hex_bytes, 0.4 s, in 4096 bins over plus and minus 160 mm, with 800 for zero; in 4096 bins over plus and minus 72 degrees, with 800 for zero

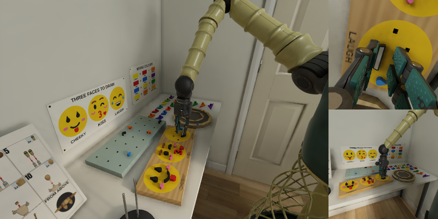R 93 442 694, 0 100 0, -96 0 29, 24. Base. Camera 510, 0 43 90, 100 0 0

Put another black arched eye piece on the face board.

629BAC7BC7F580684AC88800800800
